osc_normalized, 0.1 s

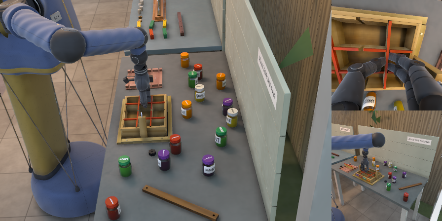R 602 -164 58, -2 9 -100, -27 96 9, 0, tips 0 -12 176, 15 11 177, -15 10 177. Base. Camera 1214 -1734 1185, -25 78 -58, 96 27 -6

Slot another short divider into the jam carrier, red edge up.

[0.001, -0.001, 0.004, 0.000, 0.000, 0.000, 1.00, 0.000, 0.000, 0.000, 0.000, 0.000, 0.000, 0.000, 0.000, 0.000, 0.000, 0.000, 0.000]
